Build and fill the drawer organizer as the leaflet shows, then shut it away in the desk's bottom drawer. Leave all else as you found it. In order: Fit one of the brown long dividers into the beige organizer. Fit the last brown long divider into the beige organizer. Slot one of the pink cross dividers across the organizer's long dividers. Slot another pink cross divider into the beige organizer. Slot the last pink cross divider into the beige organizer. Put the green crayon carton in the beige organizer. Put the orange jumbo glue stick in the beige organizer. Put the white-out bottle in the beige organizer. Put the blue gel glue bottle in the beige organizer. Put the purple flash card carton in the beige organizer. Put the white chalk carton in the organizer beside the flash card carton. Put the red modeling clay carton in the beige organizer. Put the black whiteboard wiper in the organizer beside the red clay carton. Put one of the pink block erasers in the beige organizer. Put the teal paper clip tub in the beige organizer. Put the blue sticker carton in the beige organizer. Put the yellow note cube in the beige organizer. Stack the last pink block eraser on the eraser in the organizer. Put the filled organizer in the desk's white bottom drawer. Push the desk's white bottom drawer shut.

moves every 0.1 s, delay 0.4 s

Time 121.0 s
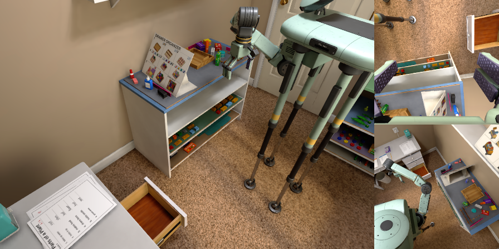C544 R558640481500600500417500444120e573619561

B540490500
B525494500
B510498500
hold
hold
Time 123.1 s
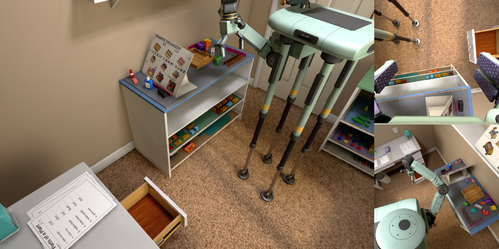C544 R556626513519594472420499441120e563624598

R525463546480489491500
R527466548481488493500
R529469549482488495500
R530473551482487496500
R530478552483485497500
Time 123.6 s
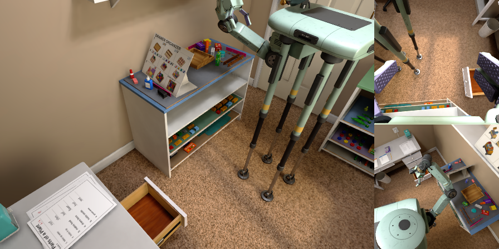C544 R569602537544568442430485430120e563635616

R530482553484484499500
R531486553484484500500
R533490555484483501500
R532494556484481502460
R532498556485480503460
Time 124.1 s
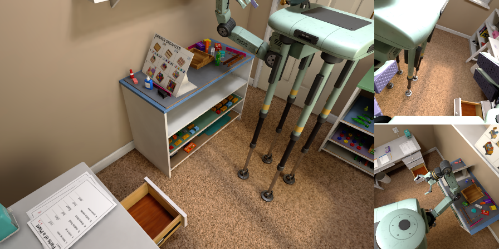C544 R586590565561547436447464423120e564646626

R531503555485479504460
R530508555486478505460
R529512556486477506460
R527517556487476507460
R524521554487476508460
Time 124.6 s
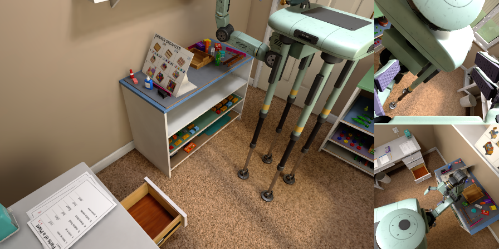C544 R601588591577534446473441424107e563657629

R521525555488474509460
R517528555489473510460
R513531553491473511467
R510534553492474511500
R506536551494475512500e490501479
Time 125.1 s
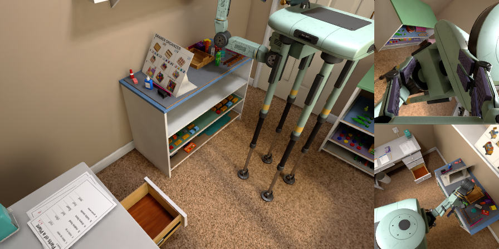C544 R617599624590537476517421441058e559665625

R503540551495476514500e488496472
R500543549497478515500e487492467
R498544547499481516500e491491475
R497546544500486517500e493487477
R496549543501489518500e497489488
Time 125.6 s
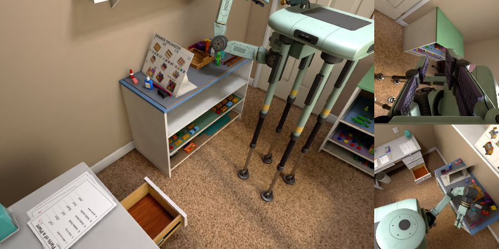C544 R621616649584553506551422464029e555667615

R495551539501493519500e500495499
R496552535501497519500e502499506
R497554532501501519500e501491500
R497557529501504519500e502492503
R495557524501507518500e503500508
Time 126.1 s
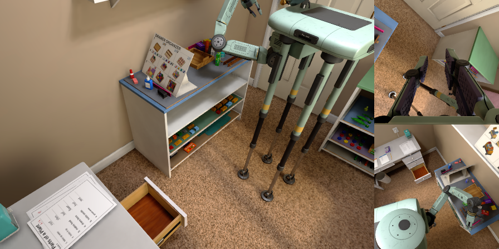C544 R620644674559578522581445480029e552663608

R495559521500510519500e504506513
R494560517499513518500e504508513
R493561513498516518500e503498508
R491560508498517517500e503496506
R490558504497518516500
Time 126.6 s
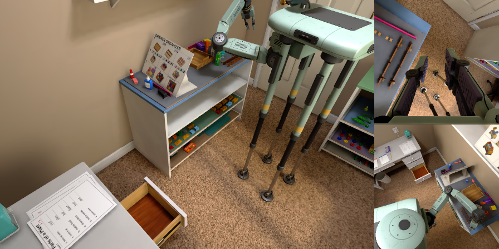C544 R619672687535592518591471470029e554663613

R489552501496517513500
R489544499496516511500
R490533497497513509500
R492526497498510507500
R494518498498507504500
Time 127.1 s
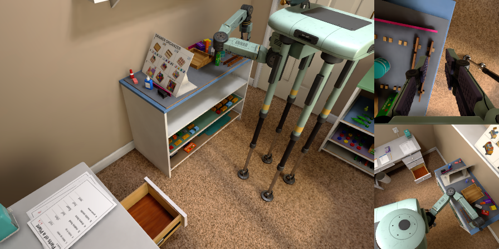C544 R615704691511599505582494444029e556665618

R496510499499504502500
R498504499500502501500
hold
R500500500
hold
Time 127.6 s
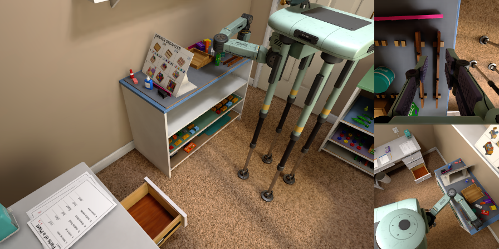C544 R611716690500600500572500430029e556668619

R499500499
R496503494
R491506488
R483511480
R478515474
R481519477
R488520484499500501500
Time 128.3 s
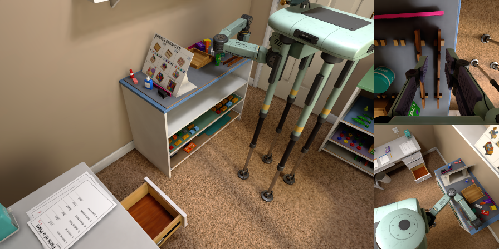C544 R609717689500600500571500430029e555669616

R495516493
R498511498
R499506500
R500502500
hold
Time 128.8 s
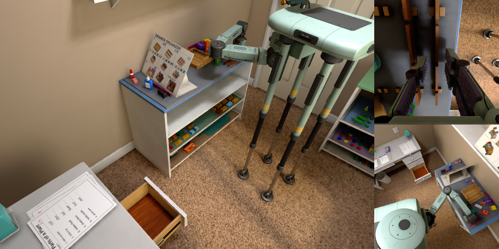C544 R601727678500600500571500430029e550673604

R500500500500500500471
hold
hold
hold
hold
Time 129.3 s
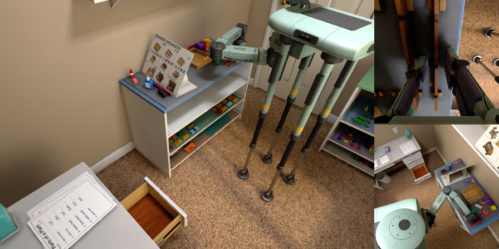C544 R601728678499600500571500430029e550674604

hold
hold
hold
hold
hold
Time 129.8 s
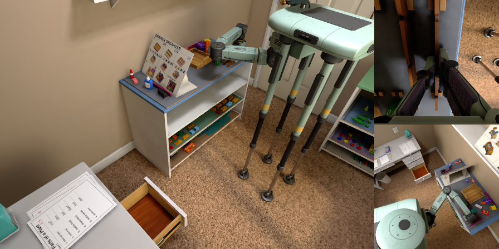C544 R601728678500600500571500430005e550674604

hold
hold
R500493500
R500486500e499497499
R500475500
R498466500500499499500
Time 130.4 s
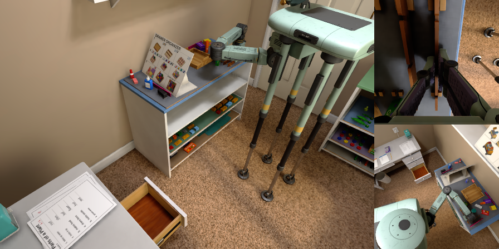C544 R601728678500600500571500430004e550674604

R490462499500496500500e500466494
R481464497500492500500e499464486
R470469495500488500500e498475480
R459475494500484499500
R448481493500480499500e499478470
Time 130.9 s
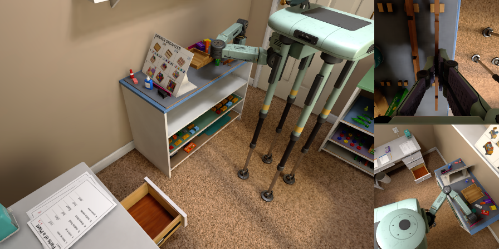C544 R600716678500600500572500431004e550666603

R441485492500477500500e501474470
R437489493500474501500
R436493495500473501500
R436498497501472501500
R437502498501471501500
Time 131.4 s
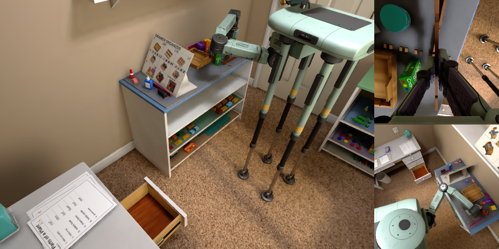C544 R579702675501600500589499454004e550653589

R437507500501469501500
R438513503500468501500
R442520505500467502500
R446524506501466502500
R452526506501467502500
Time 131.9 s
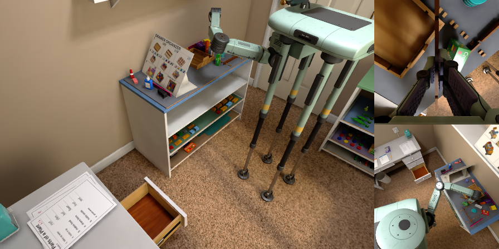C544 R545700673501600501600499505004e549652583

R460526507501471501500
R471521506500479502500
R483514504500487502500
R493506503500493501500
R498502501
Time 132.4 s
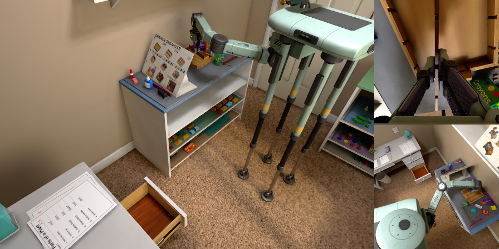C544 R515711676500600502579499561004e549658592

R500501501
hold
hold
hold
R501503500501501501500
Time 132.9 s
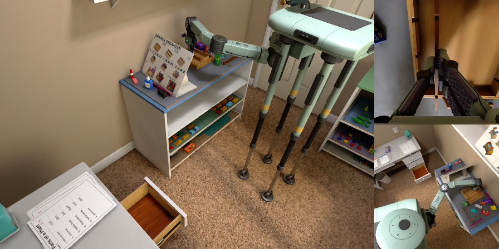C544 R509716677498600501567500574004e549659595

R502506500501502501500
R501507499
R501507500
R501505500
R501503499
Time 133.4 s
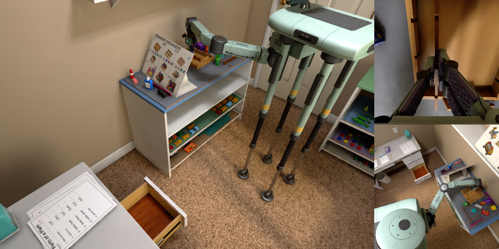C544 R509717677497600502568500573004e549660594

R501502499
R501501499
R500501500500500499500
R500502500499500499500
R499503501499500498500
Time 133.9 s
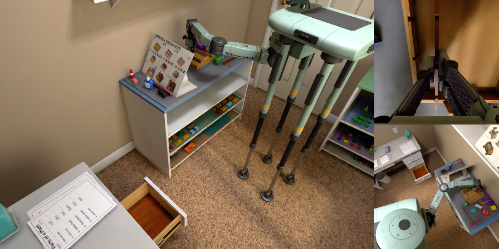C544 R509720677497600502568500573004e549661593

R499503501498500498500
hold
hold
R500500500
hold
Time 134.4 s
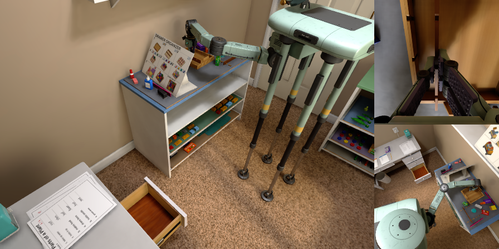C544 R509721677500600501568499573004e549662595

hold
R500502500
R500505500
R500509500
R500512500
R500511500
R500508500
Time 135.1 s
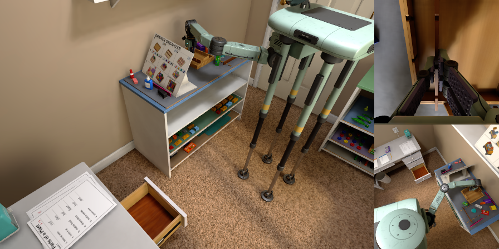C544 R509723677500600500568500573004e549662596

hold
R500501500
hold
hold
R500500500500500500511
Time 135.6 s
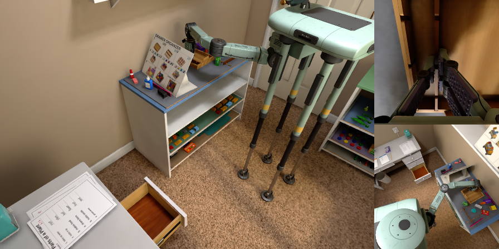C544 R509727677500600500568500573004e549665596

hold
hold
hold
hold
hold
R500491500500500500540
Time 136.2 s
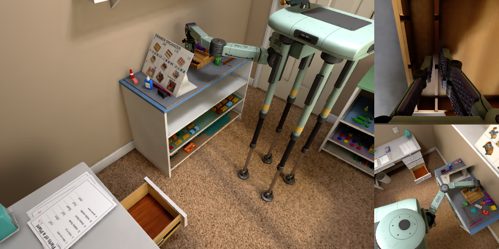C544 R509727677500600500568500573017e549665596

R503481501500501500540
R515472503500506500540
R531469506500512500540
R546470509500518500540
R557474510500522500540
R562481512500526499540
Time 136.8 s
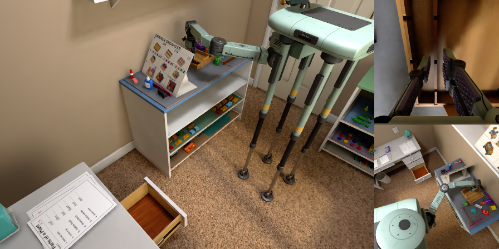C544 R512720678500600500571500571028e549661595

R562488512499528499540e501498504
R565495512499531499540e501501509
R563502512500533499540
R565507513500535499539
R566511513499536499500
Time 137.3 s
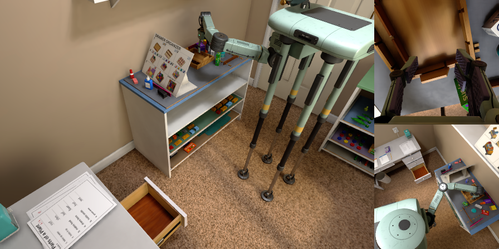C544 R544707683499600500595501530076e550654593

R566513513499537499500
R564513512500536499500
R561512511500533499500
R555510510500530499500
R538507508500521499500
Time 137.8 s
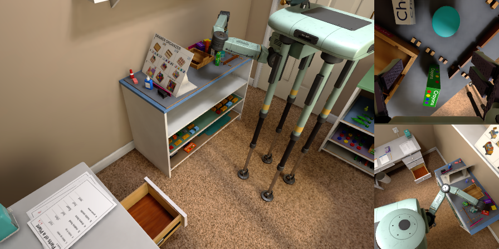C544 R579712690499600500594500465119e551656602

R525505505500514499500
R511502502
R504500501500502500500
hold
hold
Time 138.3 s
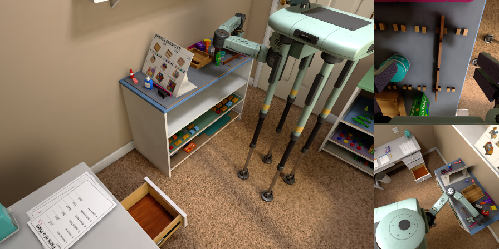C544 R600716694500600500573500431120e555659615

R495504496500499499460
R491508491500500499460
R486513485501500500460
R483517482501500500460
R485519485500500500460
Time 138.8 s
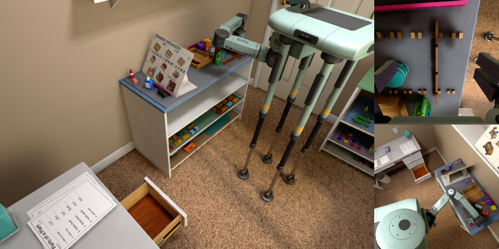C544 R600716693500600500572500430120e555659615

R490519490499500500460
R496515496500500500460
R499510499500500500460
R500505500500500500460
R500501500500500500464
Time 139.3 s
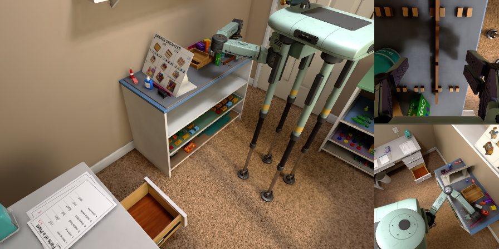C544 R593725686500600500571500430083e551664606

hold
R500500500500500500460
R500500500500500500462
hold
hold
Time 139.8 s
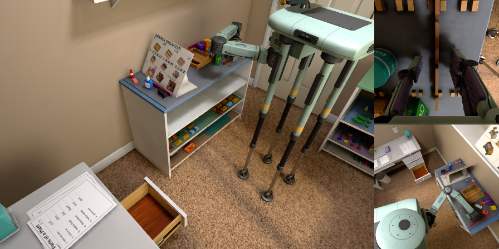C544 R593728686500600500571500430037e551665605

hold
hold
hold
hold
hold
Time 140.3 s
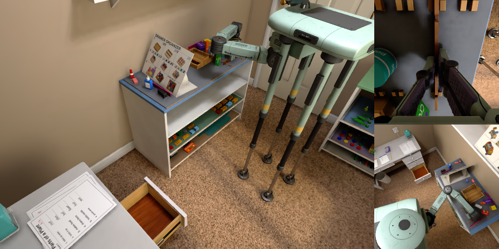C544 R593728686500600500571500430004e551665605

hold
R500493500e500500500
R500485500
R500473500
R500464500
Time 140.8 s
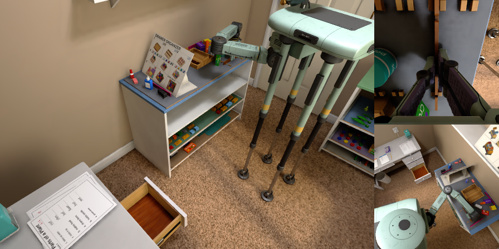C544 R593728686500600500571500430004e551665605

R497458501500498500500
R493460501500495500500
R483465502500488500500
R472473503500482500500
R459481504500474500500
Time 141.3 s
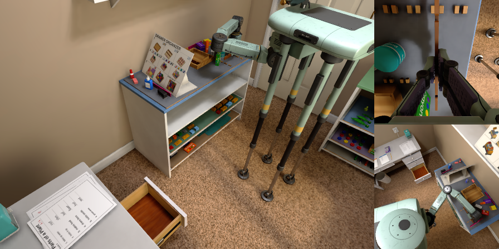C544 R593713686500600501572500431004e552658605

R450487505500467500500
R447492505500465500500
R445494505501464501500
R443498505501463501500
R443503505501462501500
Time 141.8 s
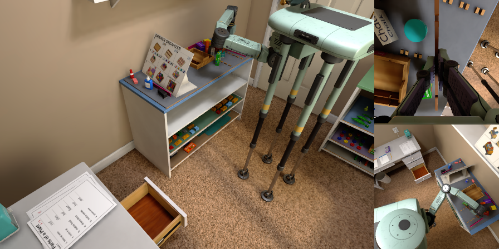C544 R573699688501600500595499470004e552651601

R443510506501463501500
R445516506500464501500
R448521505500466501500
R453522504501469502500
R466518503501478502500
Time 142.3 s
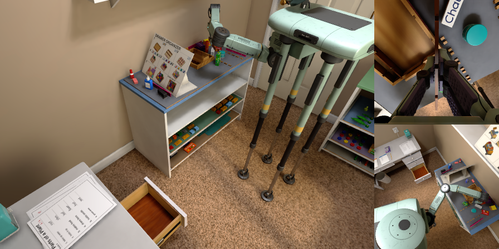C544 R542700691500600502593499537004e552650600

R479512502500486502500
R491506502500493501500
hold
hold
R500500500
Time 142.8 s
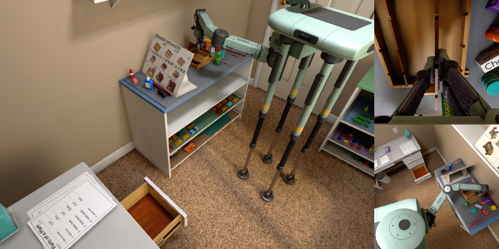C544 R524709692498600501568500573004e553654606

R500501500
R500503500
R501505500501500501500
R501506500
R500506499
R500505499
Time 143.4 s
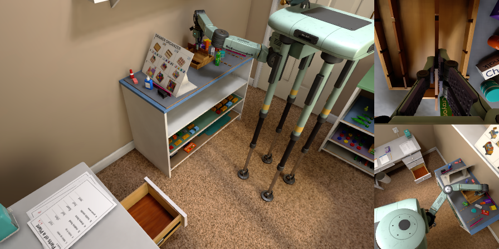C544 R524710693498600502568500573004e553655606

R501503499
hold
R501500499
R501502500
R500504501499500499500
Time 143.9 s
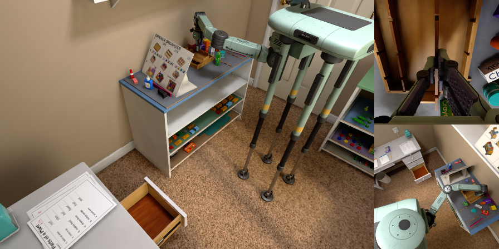C544 R524712692497600502568500573004e552656604

R501508502498500498500
R501511503498500498500
R501513502
R501513501
R500510500
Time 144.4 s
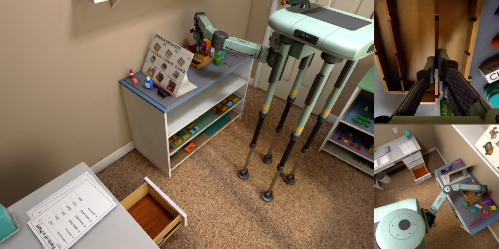C544 R524714693499600501568500573004e552657606

R500507500
R500505500
R500505500
hold
hold
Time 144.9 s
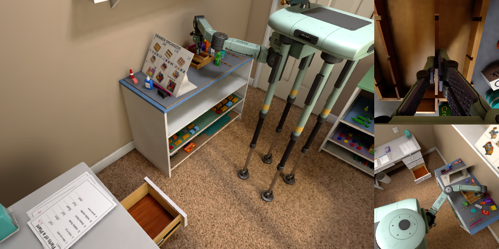C544 R524720693500600500568500573004e552660607

R500500500
hold
R500501500
R500502500
R500505500
R500509500
R500512500
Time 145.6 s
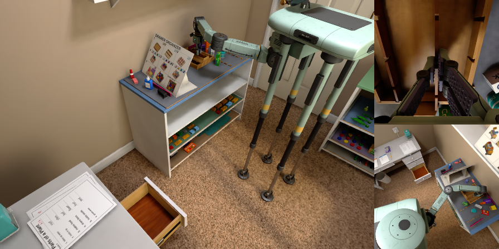C544 R524722693500600500568500573004e552660607

R500511500
R500507500
R500503500
hold
hold
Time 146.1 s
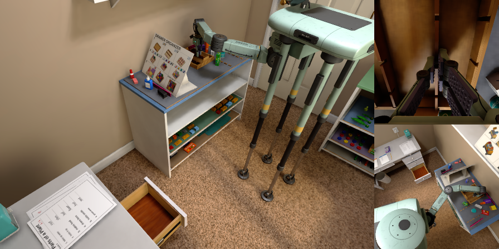C544 R524726693500600500568500573004e552663607

R500501500500500500511
hold
hold
hold
R500500500
hold
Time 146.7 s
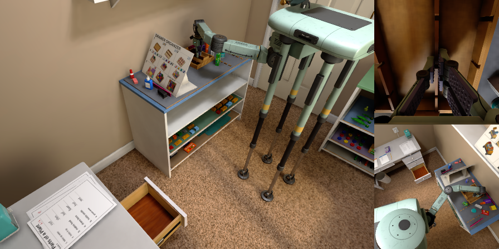C544 R524727693500600500568500573010e552663607

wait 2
R500494500
R500486500
R500474500
R500467500
R500471500e502490502
R500480500
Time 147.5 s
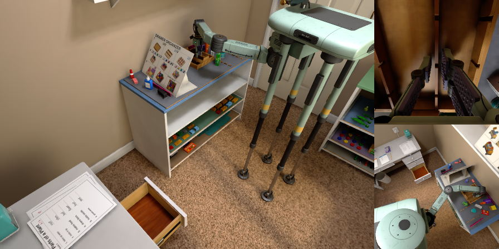C544 R524723693500600500568500573017e552662607

R500492500
R500497501
hold
hold
B500501500
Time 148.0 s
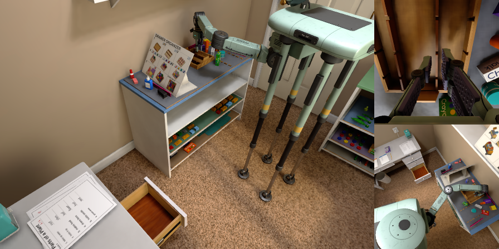C544 R524712693500600500568500573017e553657607

B503506500
B508515501
B513523502
B515527502
B513524501
B508516501
